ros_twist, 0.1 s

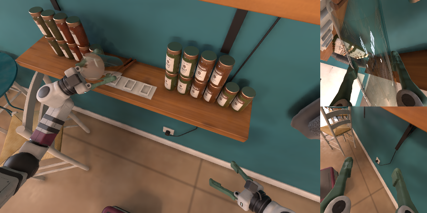R 499 -311 832, 46 73 -50, 81 -58 -9, 100. L 634 194 1063, 70 -66 27, 43 69 58, 84. Camera 315 -125 1479, 49 18 -86, 36 -93 1

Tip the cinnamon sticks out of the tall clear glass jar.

right_twist: {linear: {x: 0.000, y: 0.000, z: 0.000}, angular: {x: 0.00, y: 0.00, z: 0.00}}
right_gripper: {position: 0.100}
left_twist: {linear: {x: -0.006, y: -0.001, z: -0.002}, angular: {x: 0.00, y: 0.00, z: 0.00}}
left_gripper: {position: 0.070}
